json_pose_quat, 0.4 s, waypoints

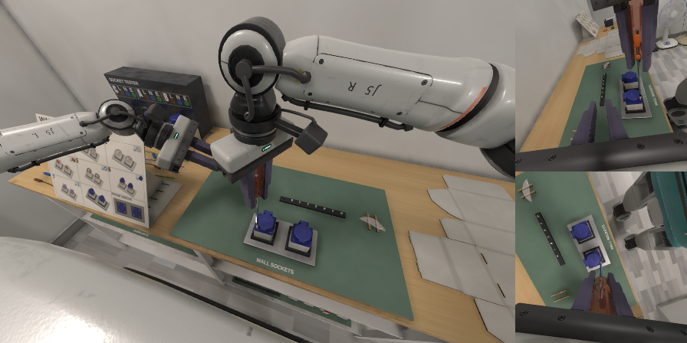R 345 92 234, 0 0 -100, -86 51 0, 25. L 431 188 215, 26 -79 -55, -96 -19 -19, 20. Base. Camera 146 25 545, 64 21 -74, 31 -95 0
{"right": {"position": [0.345, 0.092, 0.234], "rotation": [0.003, 0.497, -0.868, 0.001], "gripper": 0.025}, "left": {"position": [0.431, 0.188, 0.215], "rotation": [0.233, 0.650, -0.594, 0.413], "gripper": 0.020}, "base": [0.000, 0.000, 0.000]}

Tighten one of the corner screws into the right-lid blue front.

{"right": {"position": [0.345, 0.092, 0.224], "rotation": [0.002, 0.496, -0.868, 0.001], "gripper": 0.000}, "left": {"position": [0.431, 0.187, 0.215]}}
